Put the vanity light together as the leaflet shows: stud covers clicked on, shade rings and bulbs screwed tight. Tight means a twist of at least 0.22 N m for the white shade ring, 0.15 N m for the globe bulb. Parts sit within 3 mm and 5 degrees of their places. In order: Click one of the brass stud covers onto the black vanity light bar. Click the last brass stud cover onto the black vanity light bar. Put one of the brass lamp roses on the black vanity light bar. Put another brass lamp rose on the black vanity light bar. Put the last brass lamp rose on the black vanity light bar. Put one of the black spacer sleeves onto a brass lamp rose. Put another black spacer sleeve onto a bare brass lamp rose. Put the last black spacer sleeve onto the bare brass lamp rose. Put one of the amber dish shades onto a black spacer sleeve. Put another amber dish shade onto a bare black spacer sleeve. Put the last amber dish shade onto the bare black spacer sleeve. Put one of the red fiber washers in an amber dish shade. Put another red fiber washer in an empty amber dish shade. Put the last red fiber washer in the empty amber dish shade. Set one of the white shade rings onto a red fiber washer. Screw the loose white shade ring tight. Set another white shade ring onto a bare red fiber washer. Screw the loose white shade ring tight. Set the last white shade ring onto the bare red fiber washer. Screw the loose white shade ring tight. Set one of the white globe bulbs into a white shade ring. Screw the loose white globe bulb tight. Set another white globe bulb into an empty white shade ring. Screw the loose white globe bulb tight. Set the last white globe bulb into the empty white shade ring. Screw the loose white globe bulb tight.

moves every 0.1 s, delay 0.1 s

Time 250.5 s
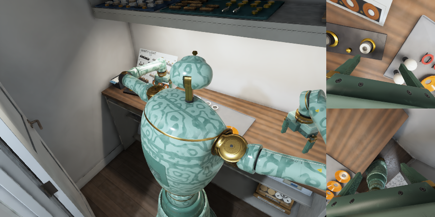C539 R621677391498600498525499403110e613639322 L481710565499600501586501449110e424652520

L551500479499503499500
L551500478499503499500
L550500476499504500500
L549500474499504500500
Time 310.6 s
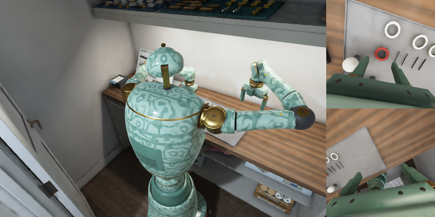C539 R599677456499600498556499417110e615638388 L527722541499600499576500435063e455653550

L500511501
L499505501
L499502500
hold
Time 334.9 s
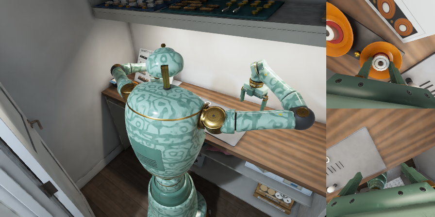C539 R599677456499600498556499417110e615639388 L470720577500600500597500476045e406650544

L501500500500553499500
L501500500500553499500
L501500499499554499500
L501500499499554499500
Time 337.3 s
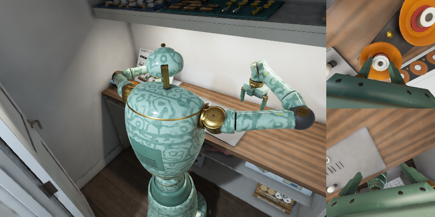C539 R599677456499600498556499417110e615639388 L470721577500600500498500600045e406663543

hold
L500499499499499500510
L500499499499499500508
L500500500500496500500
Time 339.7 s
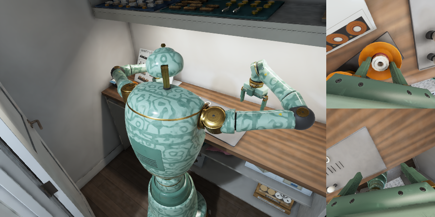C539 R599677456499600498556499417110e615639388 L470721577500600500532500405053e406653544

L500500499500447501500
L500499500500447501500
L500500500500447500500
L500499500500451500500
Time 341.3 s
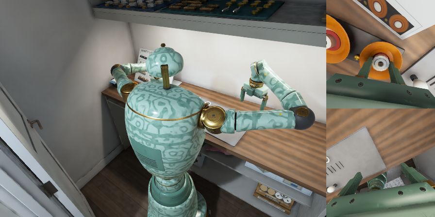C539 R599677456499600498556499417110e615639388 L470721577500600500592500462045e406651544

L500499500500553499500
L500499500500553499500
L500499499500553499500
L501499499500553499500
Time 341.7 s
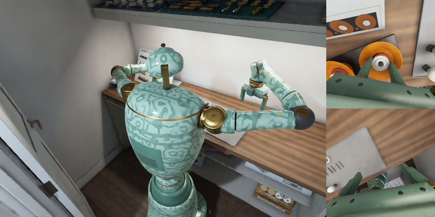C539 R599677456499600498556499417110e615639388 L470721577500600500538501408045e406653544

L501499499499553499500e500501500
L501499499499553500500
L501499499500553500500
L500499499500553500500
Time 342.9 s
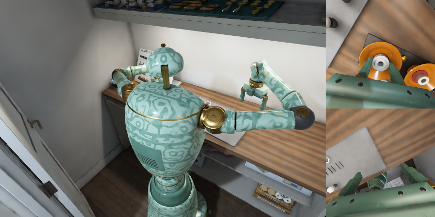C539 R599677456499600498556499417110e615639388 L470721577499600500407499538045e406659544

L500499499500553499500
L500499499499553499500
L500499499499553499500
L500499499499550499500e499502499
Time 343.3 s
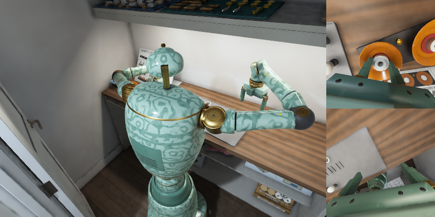C539 R599677456499600498556499417110e615639388 L470721577499600501452499588045e406661543

L500499499499531499500
hold
L500499499499502500500
hold
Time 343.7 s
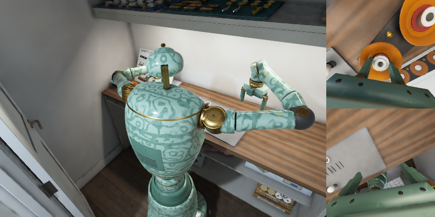C539 R599677456499600498556499417110e615639388 L470721577500600501498499600045e405662543

hold
L500499500499500500510
L500499500499500500509
hold
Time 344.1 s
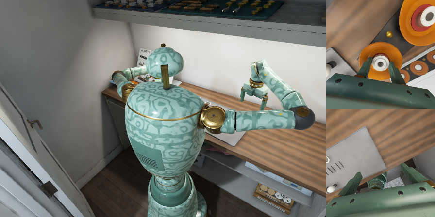C539 R599677456499600498556499417110e615639388 L470721577500600501498499600054e405662543

hold
L499500499500496500500
L499499499500478500500
L500499500500458500500
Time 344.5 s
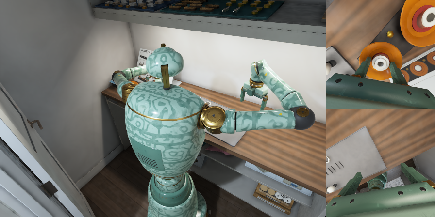C539 R599677456499600498556499417110e615639388 L470721577500600500492500600054e405662543

L500500500500449500500
L500500500500447500500
L499499499500447501500
L500499499500447501500
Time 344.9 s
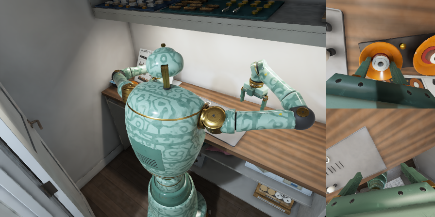C539 R599677456499600498556499417110e615639388 L470721577500600500427500568054e405661543

L500500500500447500500e500492501
L500500500500447500500
L499499500500448500500
L500499499500447500500
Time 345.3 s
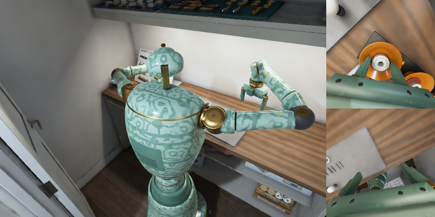C539 R599677456499600498556499417110e615639388 L470721577500600500400500496054e405658544

L500499499500447500500
L500500499500447501500
L500500500499447501500
L500499500500447500500
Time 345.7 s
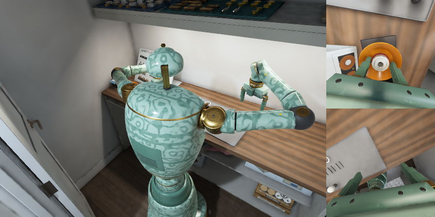C539 R599677456499600498556499417110e615639388 L470721577500600500432500426054e405657544

L499499500500448500500
L499500499500448500500
L500499500500447500500e501492501
L500500500500447501500
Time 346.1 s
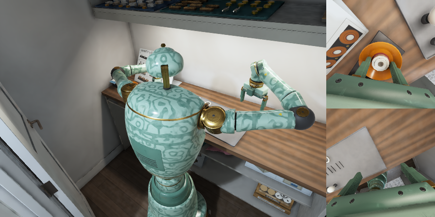C539 R599677456499600498556499417110e615639388 L470721577500600500503500400054e406655544

L500499500499447500500
L500499499499447500500
L499499499500447501500
L500500500500447501500
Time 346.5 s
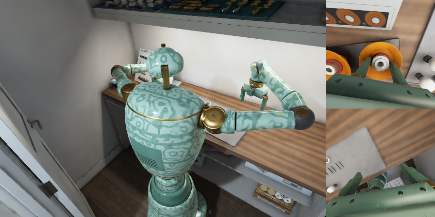C539 R599677456499600498556499417110e615639388 L470721577500600500573500432054e406653544

L500500500500447500500
L500499500500451500500
L499499499500469500500
hold
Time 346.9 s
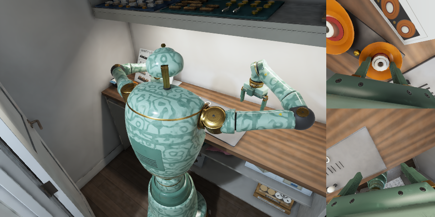C539 R599677456499600498556499417110e615639388 L470721577500600500600500498054e406651544

hold
L500500500500500500485
hold
hold
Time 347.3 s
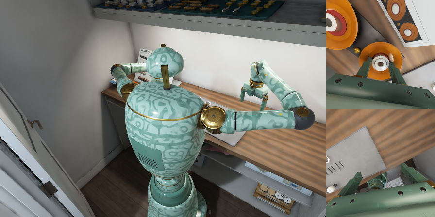C539 R599677456499600498556499417110e615639388 L470721577500600500600500502045e406651544

hold
L500500500500504500500
L500500500500523500492
L500500500500544500500e500501500
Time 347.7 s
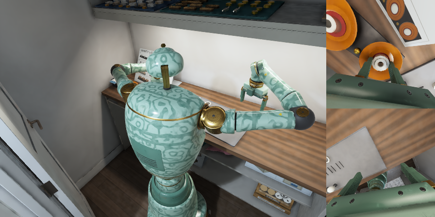C539 R599677456499600498556499417110e615639388 L470721577500600500600500496045e406651544

L500500500500554500500
L500500500500556499500
L500500500500556499500
L500500500500555499500
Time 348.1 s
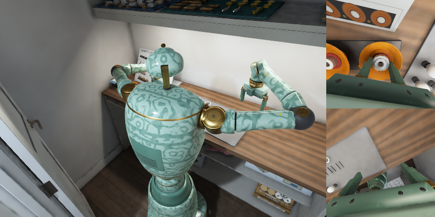C539 R599677456499600498556499417110e615639388 L470721577499600500568500427045e406652544

L500500499500555499500
L500500499500555499500
L500500499499556499500e499503499
L500500499499556499500
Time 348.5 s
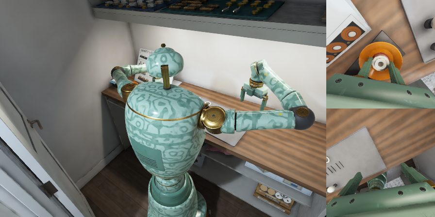C539 R599677456499600498556499417110e615639388 L470721577499600501503501400045e406655544

L501500499499555499500
L500500499500556499500
L500500499500556499500
L500500499500555499500e500502500
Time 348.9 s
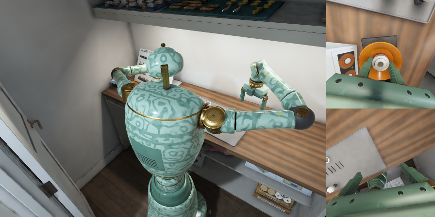C539 R599677456499600498556499417110e615639388 L470722577500600500421500438045e406657544

L500500499500555499500
L500500499500556499500
L500499499499556499500
L500499499499556499500
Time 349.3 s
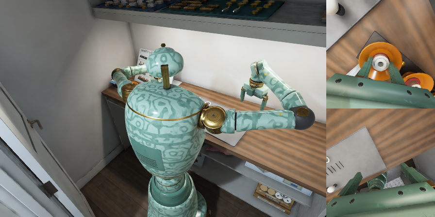C539 R599677456499600498556499417110e615639388 L470722577499600501401499515045e406658544

L500499499499556499500
L500499499499556499500
L500499499499555499500
L500499499499552499500e500502500
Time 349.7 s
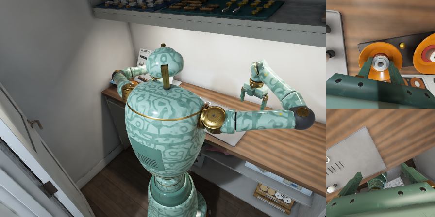C539 R599677456499600498556499417110e615639388 L470722577499600501444499583045e406661543

L500499499499533499500
L500499499499513499500
hold
hold
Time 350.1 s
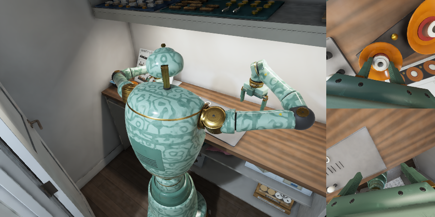C539 R599677456499600498556499417110e615639388 L470722577500600501478499598045e405662543

hold
L500499499499502500510
L500499499499502500509
hold
hold
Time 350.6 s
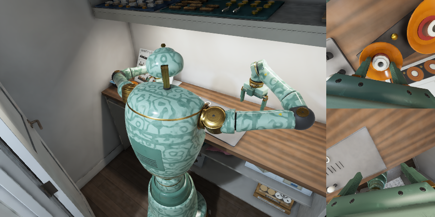C539 R599677456499600498556499417110e615639388 L470722577500600500480500598054e405662543

L500497500
L500491500
L503484498500499500500
L507479496500496500500
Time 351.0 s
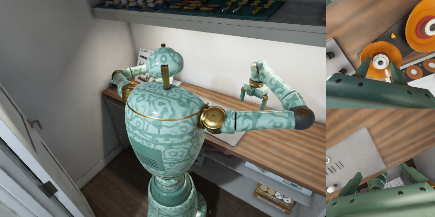C539 R599677456499600498556499417110e615639388 L470719577500600500480500598054e405661543

L518480491500492500505
L532485485500489501500
L542492481500486501500
L547496479500484500500
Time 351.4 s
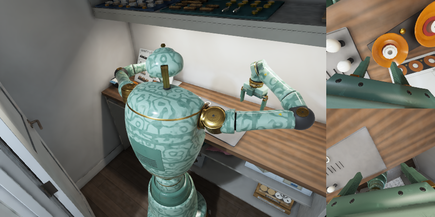C539 R599677456499600498556499417110e615639388 L481712572500600500467500595059e411658546

L548498478500483500500
L548499478500482500500
L546499479500481500500
L545500480500482500500
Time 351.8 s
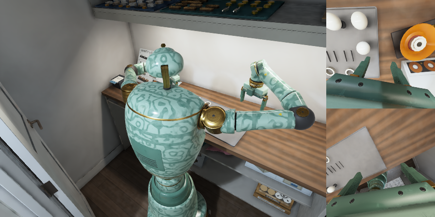C539 R599677456499600498556499417110e615639388 L499711564500600500447500585059e427657550

L545499480501482500500
L545500479501482500500e543491498
L545499480501482499500
L546500480500482499500
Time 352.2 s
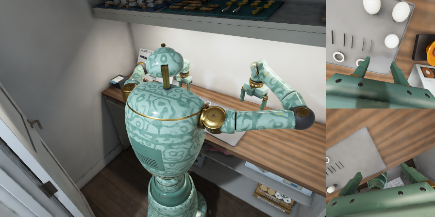C539 R599677456499600498556499417110e615639388 L521712554499600500424499565059e446654551

L546502479500482499500
L547504479501482499500
L548507479501482500500
L549511479501482499500
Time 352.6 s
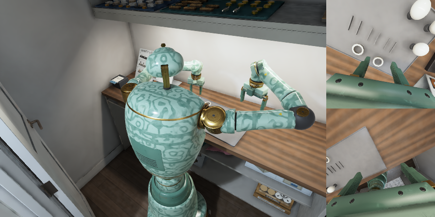C539 R599677456499600498556499417110e615639388 L541713545500600500409500542059e466653547

L544517481501484499500
L536523484500486499500
L524523489500490499500
L511519495501494499500
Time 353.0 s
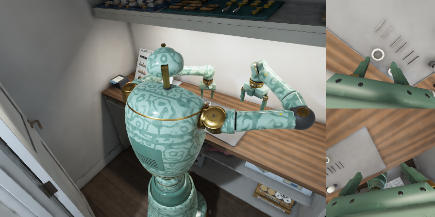C539 R599677456499600498556499417110e615639388 L559721537499600499402499521059e485656536

L503513499501497499500
L500508501
hold
hold
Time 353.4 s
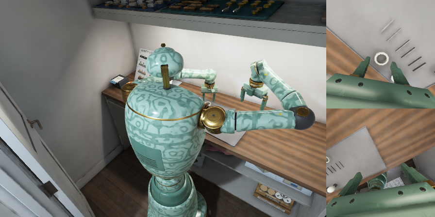C539 R599677456499600498556499417110e615639388 L560726537500600500401500516059e488660533

L499500500
hold
hold
hold
L499502500500506500500
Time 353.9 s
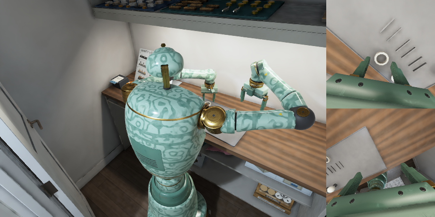C539 R599677456499600498556499417110e615639388 L560726537500600500401500517059e488660533

L499505500500512500500
L498506500500515500500
L498506501500516500500
L498508501500515500500e499504500
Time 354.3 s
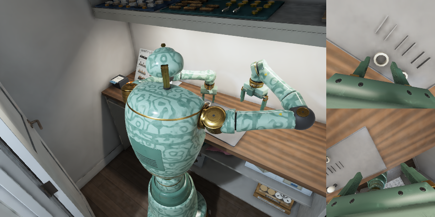C539 R599677456499600498556499417110e615639388 L560728537500600500406500533059e488662533

L499510500500513500500
L499510500500508500500
L499509500
L500506500
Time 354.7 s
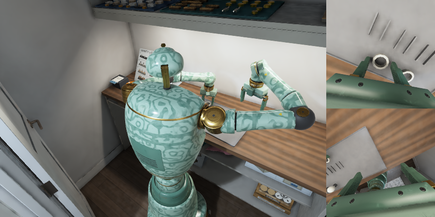C539 R599677456499600498556499417110e615639388 L559733537500600500412500548059e488664533

L500503500
hold
hold
L500500499500500500480
hold
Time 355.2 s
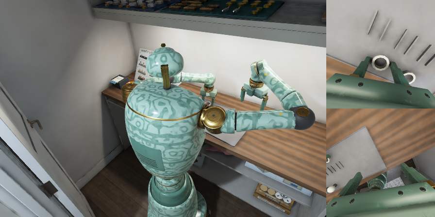C539 R599677456499600498556499417110e615639388 L559734538500600500412500548059e488665532

hold
hold
hold
L499499500500500499492
hold
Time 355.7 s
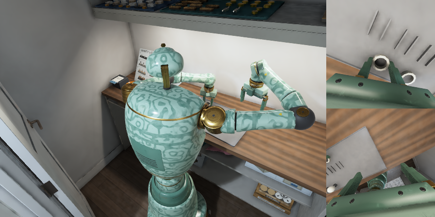C539 R599677456499600498556499417110e615639388 L559734537500600500412500548045e488666532

L500499500500500500500
hold
hold
L499493500
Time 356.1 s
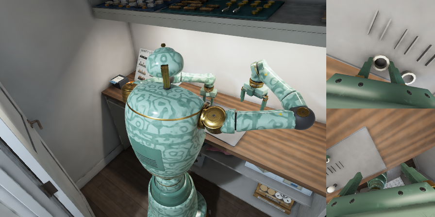C539 R599677456499600498556499417110e615639388 L559734537500600500412500548045e488666532

L498486500500499500500
L494475502500495500500
L488468505500491500500
L478468509499489500500
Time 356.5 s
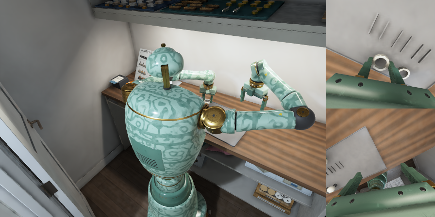C539 R599677456499600498556499417110e615639388 L558726538501600501410500543045e486662534

L470472512499488501500
L463477516499486501500
L459482518500485501500e461481520
L456486519500484501500e458483518
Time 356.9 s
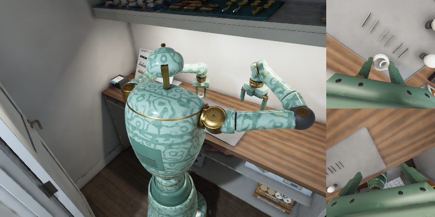C539 R599677456499600498556499417110e615639388 L545715544501600500403501526045e474654543

L454488520499483501500e458486515
L452491520499482501500
L452493521499481500500
L452496521499481501500
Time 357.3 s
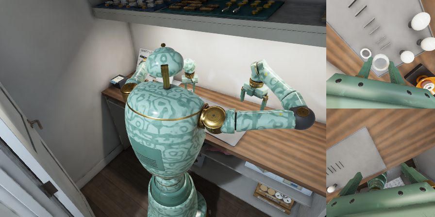C539 R599677456499600498556499417110e615639388 L526711553501600500400501501045e455648550

L452497521500481501500
L453498521500481501500
L453498521499481500500
L454499521499481500500
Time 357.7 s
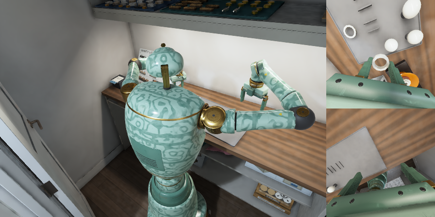C539 R599677456499600498556499417110e615639388 L506710562500600500404501473045e436646551

L453500521500481501500
L454500520500481501500
L454500520500481500500
L453500521500481500500
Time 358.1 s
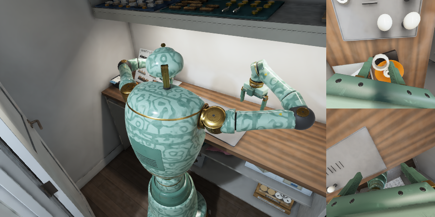C539 R599677456499600498556499417110e615639388 L486709571500600500415500447045e419646549

L452500522500481500500
L451500522500482501500
L450500523500482501500
L449499523500482500500
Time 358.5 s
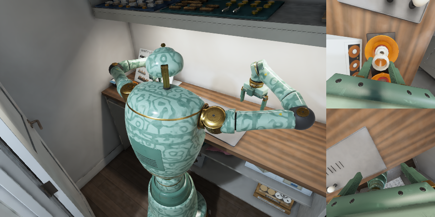C539 R599677456499600498556499417110e615639388 L465710581500600500433500426045e404648543

L449500524500482500500e479499488
L453503522500485500500
L460505519500487500500
L474509512501491501500
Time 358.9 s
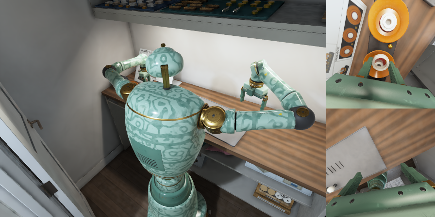C539 R599677456499600498556499417110e615639388 L444710590501600499453500412045e395648538

L487511506501495501500
L495508502
L499504500
hold
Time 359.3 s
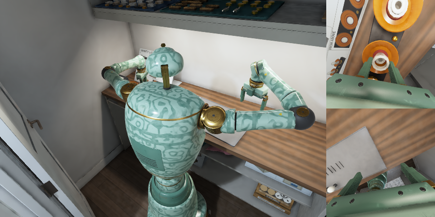C539 R599677456499600498556499417110e615639388 L438714593500600500459500409045e393649537

hold
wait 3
L500502501
L499505501
L499508501
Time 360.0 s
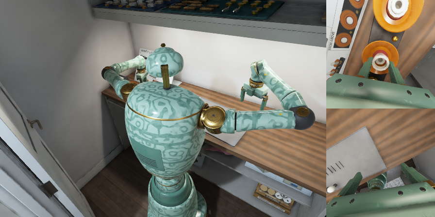C539 R599677456499600498556499417110e615639388 L438715593500600500459500409045e393650537

L500508500
L500508500
L500507499
L500506500
